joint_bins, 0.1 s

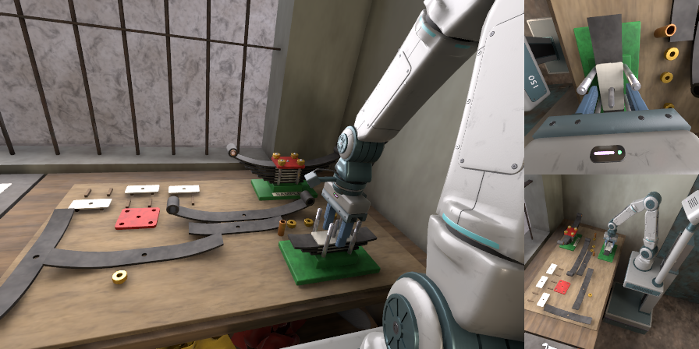R joints 21 10 10 138 -3 33 -100, 374 -70 95, 0 0 -100, 100 1 0, 52. Torso joints 495. Base. Camera -32 256 462, 86 -27 -44, -25 -96 11

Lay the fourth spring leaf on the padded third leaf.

129 120 128 125 131 139 126 120 128 128 128 128
